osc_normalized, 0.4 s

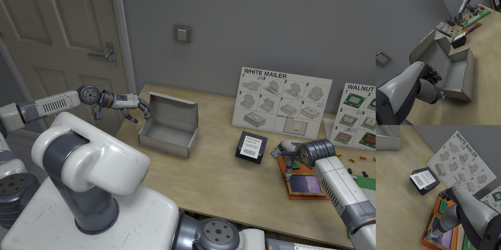R 493 -410 108, 0 0 -100, 97 25 0, 96, tips 15 -13 123, 21 106 124, 4 106 126, -13 107 121, -28 104 102. L 578 147 109, 17 -32 -93, -45 82 -36, 30, tips 15 -25 125, 21 -69 126, 4 -69 126, -13 -70 122, -28 -71 110. Base. Camera -141 -211 894, 67 15 -72, 24 -97 2

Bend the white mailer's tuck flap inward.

[-0.007, -0.472, -0.228, 0.002, 0.005, -0.062, -0.99, 0.000, 0.000, 0.000, 0.000, 0.000, 0.000, 0.000, 0.000, 0.000, 0.000, 0.000, 0.000, 0.000, 0.000, 0.000, 0.001, -0.004, -0.014, 0.002, -0.006, -0.061, 0.39, 0.000, 0.000, 0.000, 0.000, 0.000, 0.000, 0.000, 0.000, 0.000, 0.000, 0.000, 0.000, 0.000, 0.000, 0.000, 0.000, 0.000, 0.000]
